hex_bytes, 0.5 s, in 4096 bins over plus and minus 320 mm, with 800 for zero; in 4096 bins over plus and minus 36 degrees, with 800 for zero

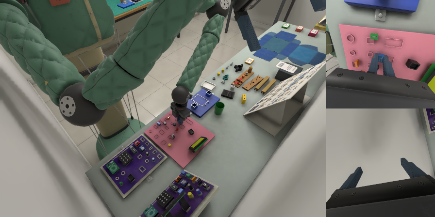R 191 157 306, 28 57 -77, -33 81 48, 110. L 46 838 617, 0 100 0, 60 0 -80, 14. Camera 1649, -5 76 65, 100 6 0

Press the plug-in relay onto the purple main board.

8008008008008008000006D28276B97F98007D6FF5
